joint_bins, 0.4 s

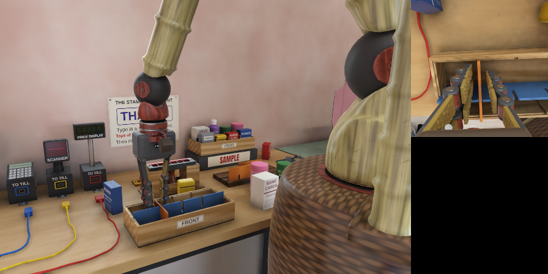R joints -18 12 42 103 -1 23 38, 465 143 860, 1 -1 -100, -32 -95 1, 22. Torso joints 257. Camera -69 573 1179, 64 -74 -22, -75 -66 1

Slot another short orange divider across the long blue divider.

133 112 120 137 129 143 124 42 128
